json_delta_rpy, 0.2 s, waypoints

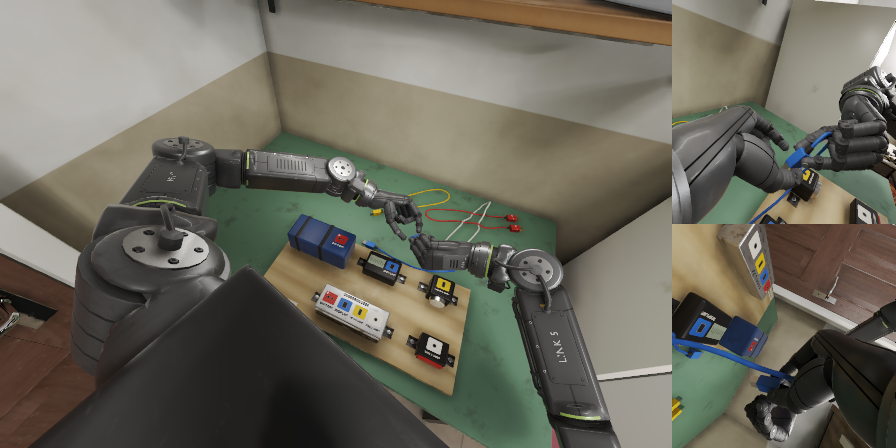R 444 110 182, 45 81 -37, -89 46 -6, 4, tips 12 24 105, 14 44 106, 5 38 53, -8 36 47, -18 35 43. L 459 130 178, -33 -80 -50, -90 42 -9, 15, tips 13 -20 105, 13 -59 105, 5 -36 62, -8 -34 55, -18 -33 49. Base. Head 40 53. Camera 110 49 635, 46 39 -80, 65 -76 0

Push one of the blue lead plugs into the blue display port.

{"right": {"position": {"x": -1.2, "y": -2.0, "z": -1.5}, "rotation": {"roll": -0.3, "pitch": 0.8, "yaw": -1.5}, "grip": 0.00, "thumb": {"thumb_x": 2.6, "thumb_y": 24.6, "thumb_z": -9.1}, "index": {"index_x": 4.6, "index_y": -23.5, "index_z": -12.3}, "middle": {"middle_x": 0.0, "middle_y": -0.5, "middle_z": 0.7}, "ring": {"ring_x": -0.1, "ring_y": -0.8, "ring_z": 0.5}, "little": {"little_x": 0.2, "little_y": 0.0, "little_z": 0.0}}, "left": {"position": {"x": 21.4, "y": 33.7, "z": 13.0}, "rotation": {"roll": 1.4, "pitch": -1.7, "yaw": -0.6}, "thumb": {"thumb_x": -0.1, "thumb_y": 0.6, "thumb_z": 0.0}, "index": {"index_x": 0.0, "index_y": -0.1, "index_z": 0.3}, "middle": {"middle_x": 0.0, "middle_y": -0.1, "middle_z": 0.2}, "ring": {"ring_x": -0.4, "ring_y": -0.2, "ring_z": -0.6}, "little": {"little_x": 0.3, "little_y": -0.1, "little_z": -0.2}}, "base": {"forward": 0.1, "left": 0.2, "turn_left": 0.0}}
